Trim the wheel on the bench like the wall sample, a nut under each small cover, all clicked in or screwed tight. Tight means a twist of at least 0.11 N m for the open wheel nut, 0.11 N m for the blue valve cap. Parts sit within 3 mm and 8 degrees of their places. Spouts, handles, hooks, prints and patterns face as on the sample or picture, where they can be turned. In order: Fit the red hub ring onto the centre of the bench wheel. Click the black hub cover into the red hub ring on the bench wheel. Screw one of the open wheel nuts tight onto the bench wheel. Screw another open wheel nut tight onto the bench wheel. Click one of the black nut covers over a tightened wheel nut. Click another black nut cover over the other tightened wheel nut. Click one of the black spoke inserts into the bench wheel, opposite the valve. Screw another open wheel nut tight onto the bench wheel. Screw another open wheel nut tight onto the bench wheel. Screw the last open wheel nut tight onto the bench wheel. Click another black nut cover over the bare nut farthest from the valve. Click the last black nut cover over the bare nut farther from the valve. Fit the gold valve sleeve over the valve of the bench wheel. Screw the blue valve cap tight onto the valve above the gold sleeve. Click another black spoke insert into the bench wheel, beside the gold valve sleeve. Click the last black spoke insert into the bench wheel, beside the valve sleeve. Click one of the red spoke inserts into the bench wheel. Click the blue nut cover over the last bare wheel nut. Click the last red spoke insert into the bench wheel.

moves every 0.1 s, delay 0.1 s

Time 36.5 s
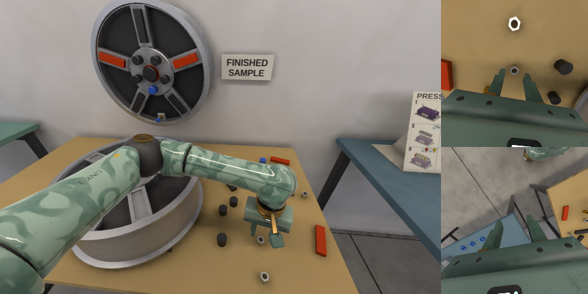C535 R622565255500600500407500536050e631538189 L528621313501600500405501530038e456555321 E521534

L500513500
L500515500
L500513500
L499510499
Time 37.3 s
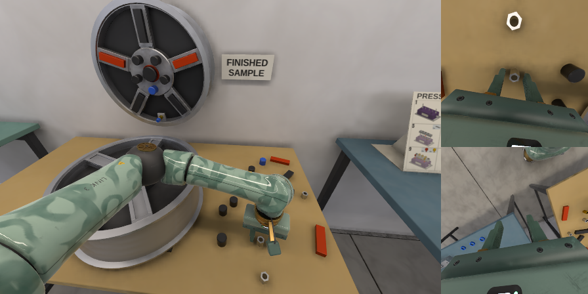C535 R622565255500600500407500536050e631538189 L528628313501600500405501530038e456560320 E521534

hold
hold
hold
hold
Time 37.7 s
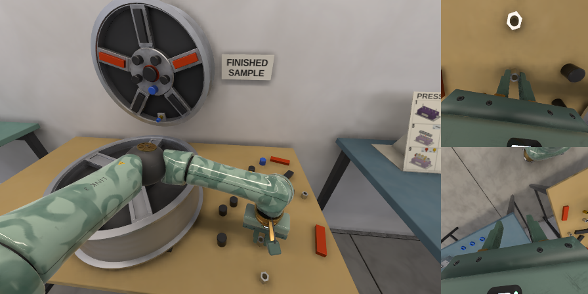C535 R622565255500600500407500536050e631538189 L528628313501600500405501530018e456560320 E521534

hold
L500491500
L498480500
L492469502500494500500
L484462505500487500500
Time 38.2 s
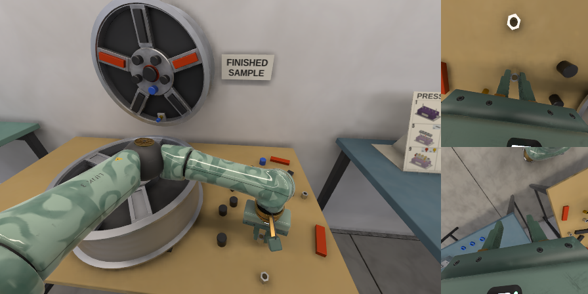C535 R622565255500600500407500536050e631538189 L527620313501600501404501527018e455555322 E521534

L475462509500484500500e475473507
L468465511500482501500e468475505
L464468513499481501500
L463469513499481500500
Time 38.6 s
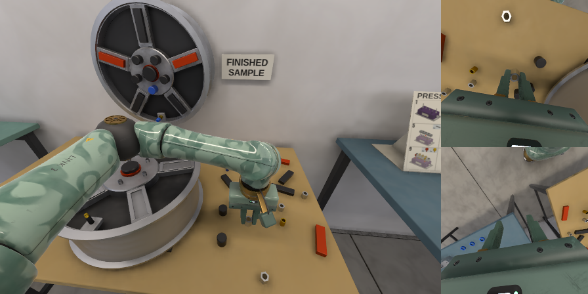C535 R622565255500600500407500536050e631538189 L514605318501600501400501501018e441543323 E521534

L462471513500481500500
L462471513500481501500
L462471513499481501500
L462471514499482501500
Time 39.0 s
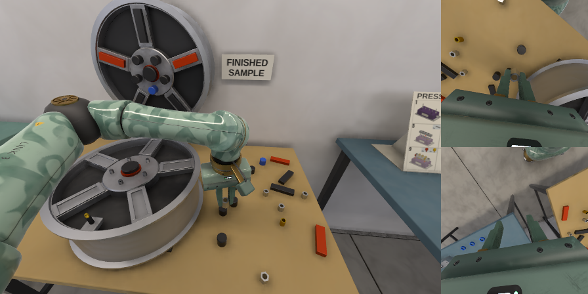C535 R622565255500600500407500536050e631538189 L497592324501600501404501472018e424533321 E521534

L461472514500482500500
L460474514500481500500
L458479514500481501500
L456482515500481501500
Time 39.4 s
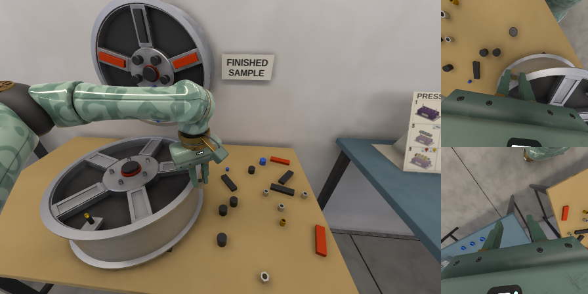C535 R622565255500600500407500536050e631538189 L480581330501600501415501447018e408527314 E521534

L455486516500481500500
L454491516499481500500
L453495516499481501500
L454498517500482501500
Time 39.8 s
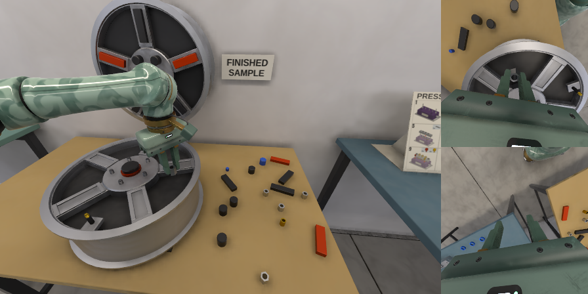C535 R622565255500600500407500536050e631538189 L460577337501600500434501425018e394527305 E521534

L456502516500483501500
L459505514500484501500
L467509511500487500500
L478511508501491500500
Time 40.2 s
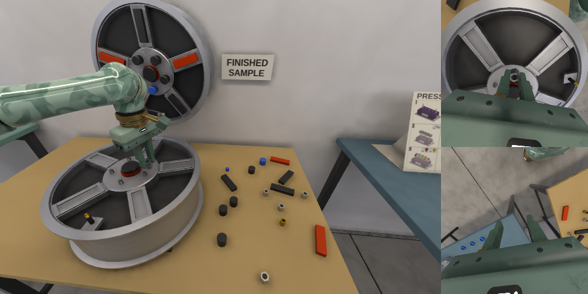C535 R622565255500600500407500536050e631538189 L443579343501600500453501412018e385531298 E521534

L488511504
L496509501
hold
hold
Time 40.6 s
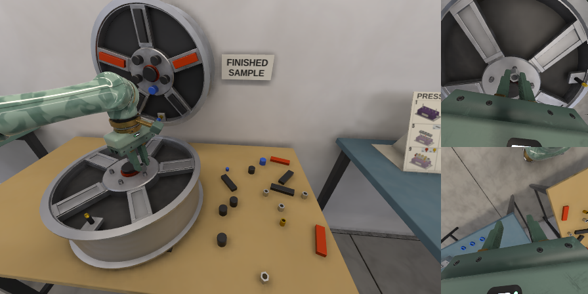C535 R622565255500600500407500536050e631538189 L440583344501600501456501410018e383533297 E521534

hold
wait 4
L500501499
L500503499500500501500
L500504499
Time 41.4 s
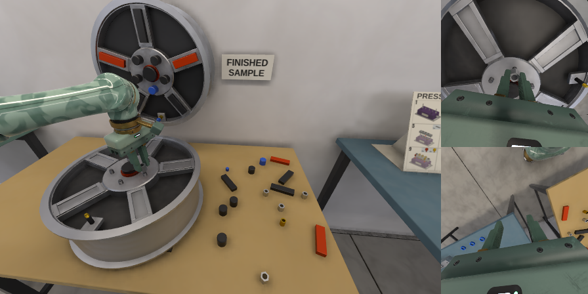C535 R622565255500600500407500536050e631538189 L440584344500600501456501410018e383534297 E521534

L500504499
L500504500
L499504500
L500504500
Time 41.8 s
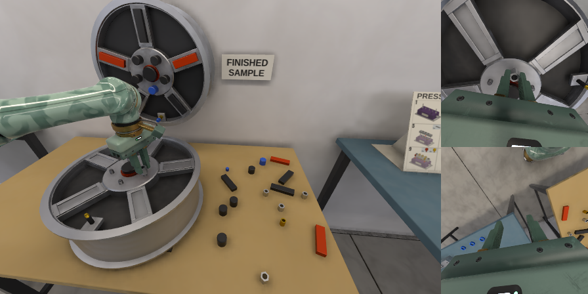C535 R622565255500600500407500536050e631538189 L440586344500600501456501410018e383534297 E521534

L500504499
L500503499
hold
hold
L500501499500523500500
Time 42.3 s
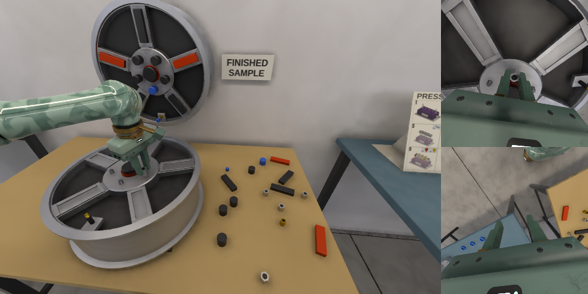C535 R622565255500600500407500536050e631538189 L440587344500600501456501410018e383534298 E521534

L500501499499546500500
L500501500499553500500
L500501500500554500500
L500501500500555500500
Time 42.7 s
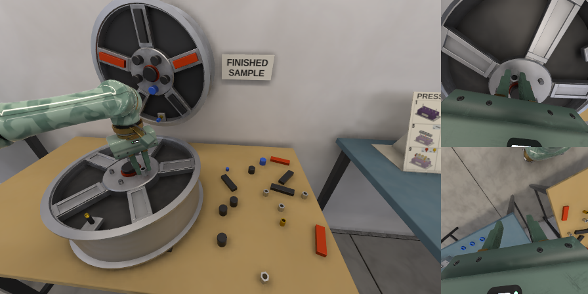C535 R622565255500600500407500536050e631538189 L440587344500600501411501455018e383537298 E521534

L500501500499555500500
L500501500500555501500
L500501500500555501500
L500501500500555501500
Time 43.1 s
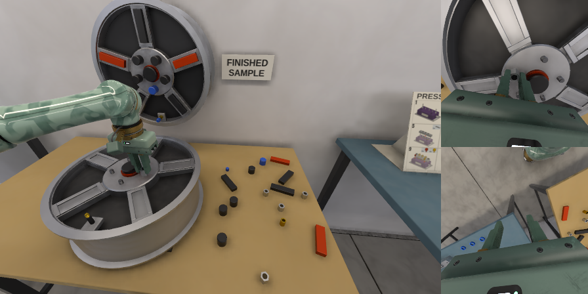C535 R622565255500600500407500536050e631538189 L440587344500600501407500536018e383539298 E521534

L500501500500555501500
L500501500500555501500
L500501500500555501500
L500501500500555501500
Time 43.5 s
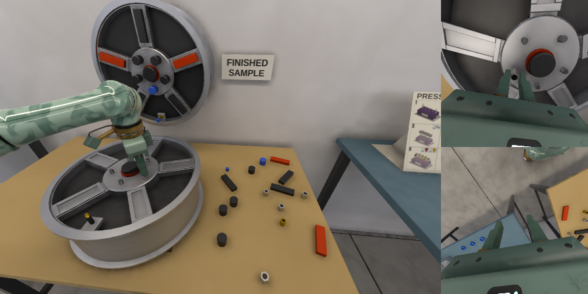C535 R622565255500600500407500536050e631538189 L440587344501600501463499593018e383541298 E521534

L500501500500555501500
L500500500500555501500
L500500500500555501500e501501501
L500500499500555501500
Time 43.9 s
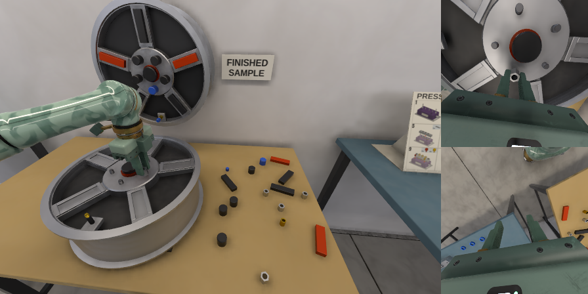C535 R622565255500600500407500536050e631538189 L440587344500600501545499589018e383542298 E521534

L500500499500554500500
L500500499500554500500
L500500499500554501500
L500500499500554501500
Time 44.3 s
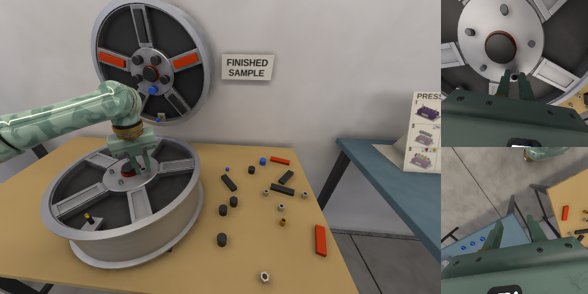C535 R622565255500600500407500536050e631538189 L440587344501600501596499527018e384544298 E521534

L500500499500555500500
L500500499500555501500
L500500499500554501500
L500500499500554501500
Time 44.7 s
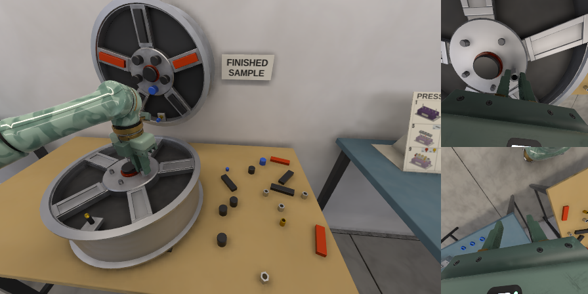C535 R622565255500600500407500536050e631538189 L440587344500600501585500447018e384547299 E521534

L500500499499550501510e502502502
L500500500499531501500
L500500500500511500500
hold
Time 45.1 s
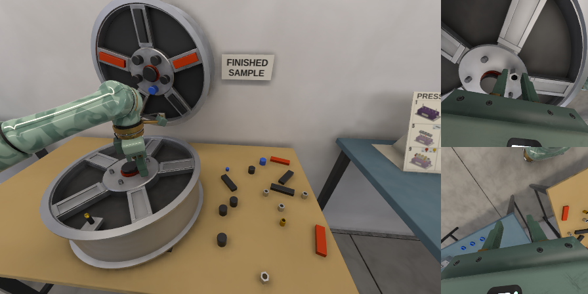C535 R622565255500600500407500536050e631538189 L440587344500600500541500409028e384547299 E521534

L499499499
hold
hold
hold
L500500500500477500500
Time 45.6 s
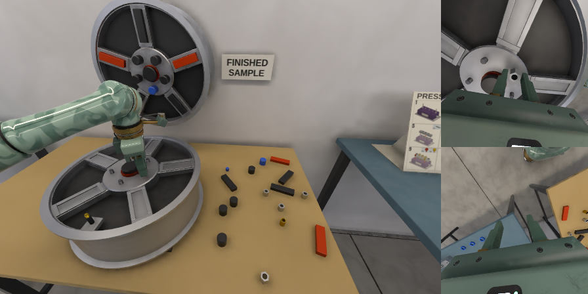C535 R622565255500600500407500536050e631538189 L440587344500600501541500409028e384547299 E521534

L500500500500455500500
L500499499500448500500
L500499499501448500500
L500500500501448500500
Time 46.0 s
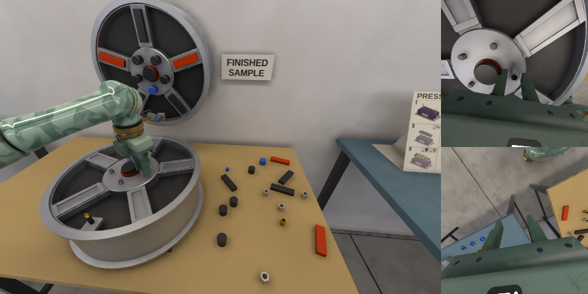C535 R622565255500600500407500536050e631538189 L440587344500600501592500460028e384546299 E521534

L499500500500447500500
L499499500500447500500
L500499499500448500500
L500500499501448500500
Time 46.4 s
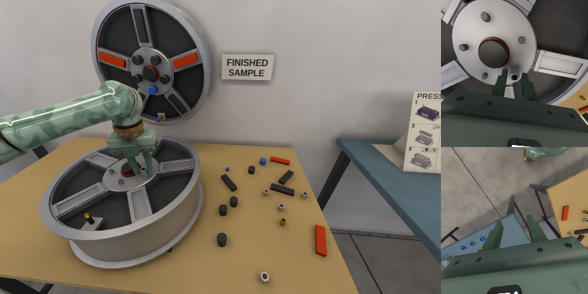C535 R622565255500600500407500536050e631538189 L440587344500600500592500538028e384544299 E521534

L500500500501448500500
L500499500500447499500
L500499499500447499500
L500500499500448500500e499493499
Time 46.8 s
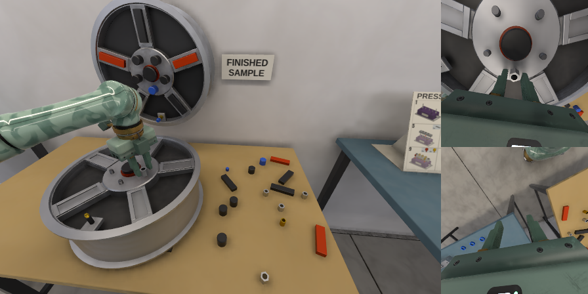C535 R622565255500600500407500536050e631538189 L440587344501600501536499593028e383542298 E521534

L500500500500448500500
L500499500500448500500
L500500499500448500500
L499500499500447500500
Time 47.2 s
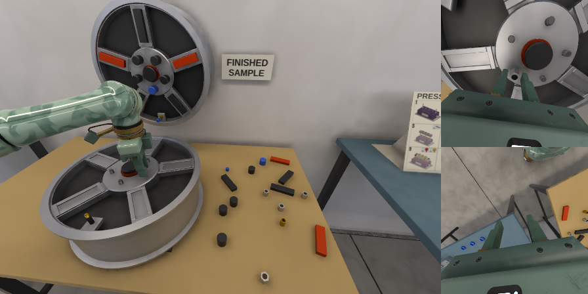C535 R622565255500600500407500536050e631538189 L440587344500600501458499591028e383540298 E521534

L499499500500447500500
L500499500500448500500
L501500499500448500500
L500499499501448499500
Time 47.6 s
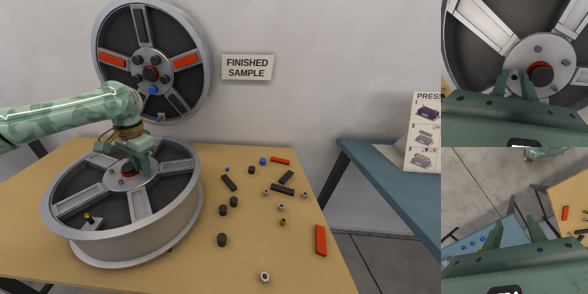C535 R622565255500600500407500536050e631538189 L440587344500600500405500533028e383539298 E521534

L499499500501448500500
L500499500500447500500e500493500
L500500500500447499500
L500500500500448500500
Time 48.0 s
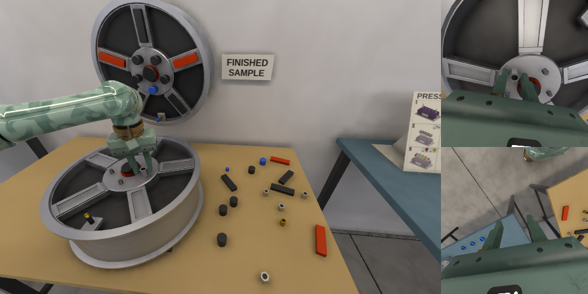C535 R622565255500600500407500536050e631538189 L440587344500600501411500454028e383536298 E521534

L500500499500451500500
L500499499500470500500
L499499499500490500500
hold
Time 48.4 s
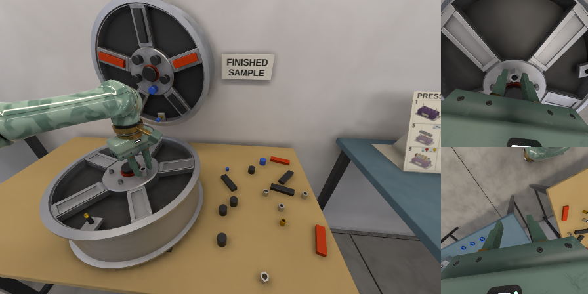C535 R622565255500600500407500536050e631538189 L440587344500600500442500419028e383535298 E521534

L500500500500500500472
hold
hold
hold
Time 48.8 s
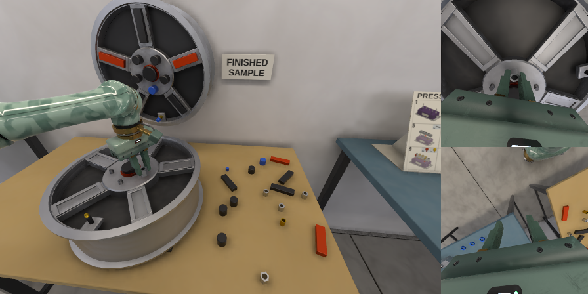C535 R622565255500600500407500536050e631538189 L440587344500600500442500419018e383536298 E521534

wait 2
L500500499500523500500
L500500499500547500500
L500500499500554500500
L500500499500554500500
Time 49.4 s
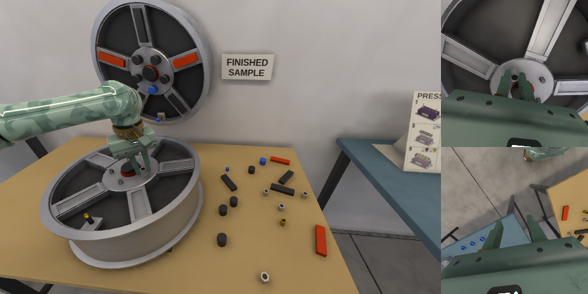C535 R622565255500600500407500536050e631538189 L440587344500600501408500462018e383537298 E521534

L500500499500554500500
L500500500500554500500
L500500500500554500500e500501500
L500499500500554500500
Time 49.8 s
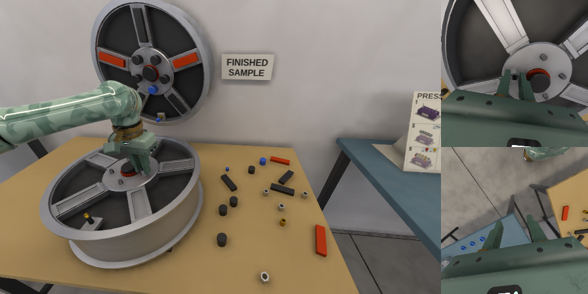C535 R622565255500600500407500536050e631538189 L440587344500600501409500543018e383539298 E521534

L500499499500554500500
L500499499500554500500
L500499499500555501500
L500499499500554501500
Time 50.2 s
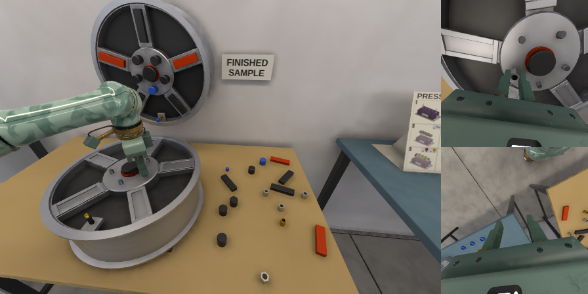C535 R622565255500600500407500536050e631538189 L440587344500600501471499596018e383541298 E521534

L500499500500554501500
L500499500500554501500
L500499500500554501500
L500499499500555501500
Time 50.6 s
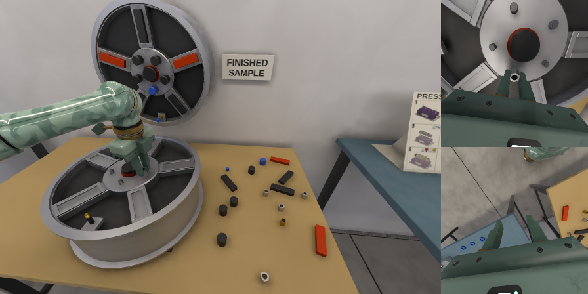C535 R622565255500600500407500536050e631538189 L440587344500600501551499586018e384543298 E521534

L500499499500554500500
L500499499500554500500e501501501
L500499500500554501500
L500499500500554501500
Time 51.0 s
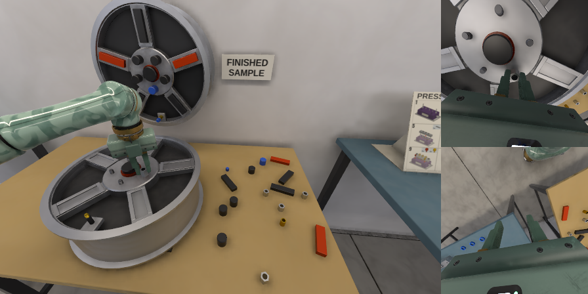C535 R622565255500600500407500536050e631538189 L440587344500600501598499520018e384544298 E521534

L500499500500554500500
L500499500500554500500
L500499500500555501500
L500499500500555501500
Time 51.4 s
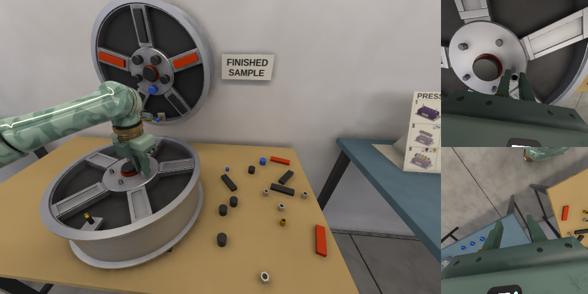C535 R622565255500600500407500536050e631538189 L440587344500600501581500441018e384546299 E521534

L500499500500554501500
L500499500500550500510
L500499500500531500500
L500500499500511501500
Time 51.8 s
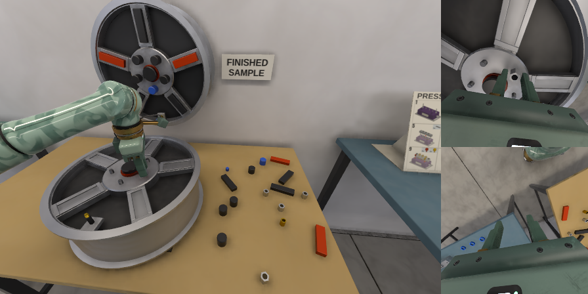C535 R622565255500600500407500536050e631538189 L440587344501600501526501403028e384548299 E521534

hold
hold
hold
L499499500500477500500
L500499500500455499500
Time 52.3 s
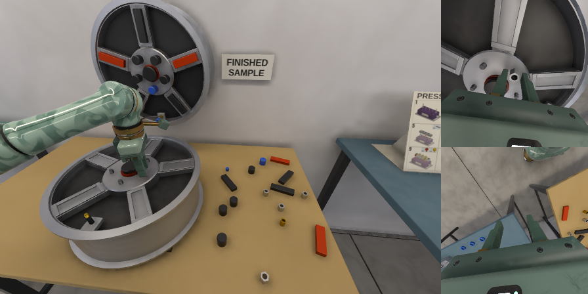C535 R622565255500600500407500536050e631538189 L440587344500600501529501404028e384548299 E521534

L500499499501448499500e499491499
L500500499500448500500
L499500500500448500500
L500500500500447500500
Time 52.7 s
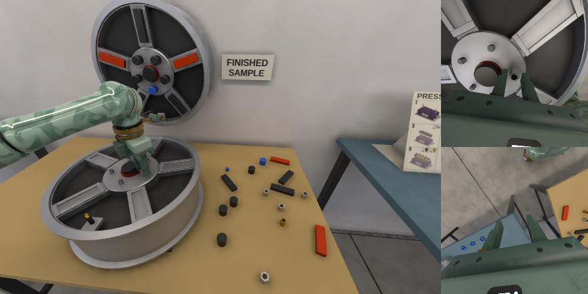C535 R622565255500600500407500536050e631538189 L440588344500600500588500453028e384545299 E521534

L500499499501447500500
L500499499501448500500
L499499500500448500500
L500500500500447500500
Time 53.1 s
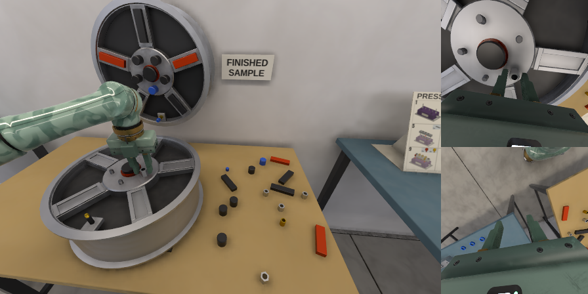C535 R622565255500600500407500536050e631538189 L440587344500600501595500531028e384544299 E521534

L500500500500447500500
L500499499500448500500
L500499499501448500500
L500500499501448500500
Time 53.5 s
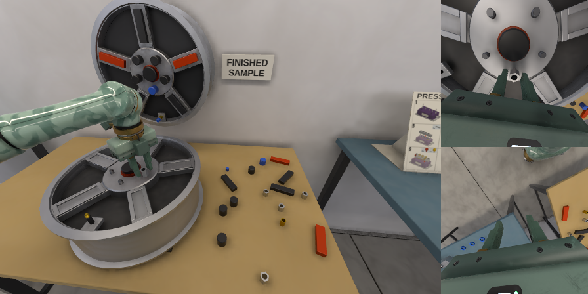C535 R622565255500600500407500536050e631538189 L440587344500600501543500590028e384542298 E521534

L500499500500448499500
L500499500500447499500e499493499
L499500500500447500500
L499499500500448500500
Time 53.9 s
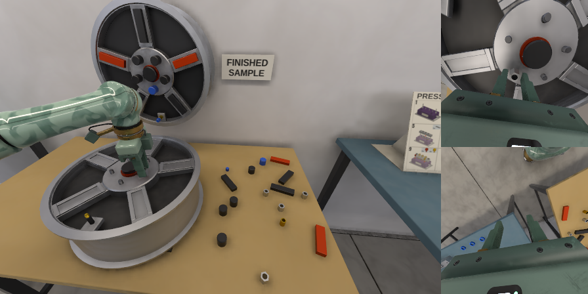C535 R622565255500600500407500536050e631538189 L440587344500600501465499593028e383540298 E521534

L500499499500448500500
L500500499500447500500
L500500500500448500500
L500500500500448500500
